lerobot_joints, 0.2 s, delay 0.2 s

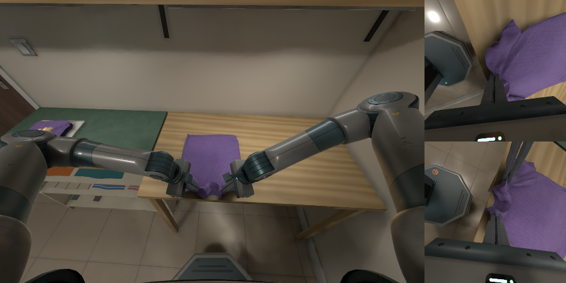R joints 86 32 -123 130 -135 51 15, 437 -59 48, 15 32 -93, 97 14 21, 3. L joints 70 40 -103 131 49 -64 -1, 438 75 50, 16 -32 -93, 97 -14 21, 3. Torso joints 770. Base. Head 0 48. Camera 135 0 693, 67 0 -75, 0 -100 0
{"right_j1.pos": 86.0, "right_j2.pos": 31.8, "right_j3.pos": -123.3, "right_j4.pos": 130.4, "right_j5.pos": -135.0, "right_j6.pos": 51.5, "right_j7.pos": 14.8, "right_grip.pos": 2, "left_j1.pos": 70.2, "left_j2.pos": 39.8, "left_j3.pos": -103.4, "left_j4.pos": 131.3, "left_j5.pos": 48.7, "left_j6.pos": -63.7, "left_j7.pos": -1.0, "left_grip.pos": 2, "t1.pos": 769.6, "forward.pos": 0.0, "left.pos": 0.0, "turn_left.pos": 0.0, "pan.pos": 0.1, "tilt.pos": 48.0}

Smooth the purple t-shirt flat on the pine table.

{"right_j1.pos": 84.3, "right_j2.pos": 31.5, "right_j3.pos": -123.6, "right_j4.pos": 130.1, "right_j5.pos": -137.0, "right_j6.pos": 51.8, "right_j7.pos": 15.6, "right_grip.pos": 4, "left_j1.pos": 68.5, "left_j2.pos": 39.6, "left_j3.pos": -103.9, "left_j4.pos": 130.7, "left_j5.pos": 46.5, "left_j6.pos": -63.4, "left_j7.pos": -0.6, "left_grip.pos": 2, "t1.pos": 769.5, "forward.pos": -0.2, "left.pos": 0.2, "turn_left.pos": 0.0, "pan.pos": 0.2, "tilt.pos": 47.9}
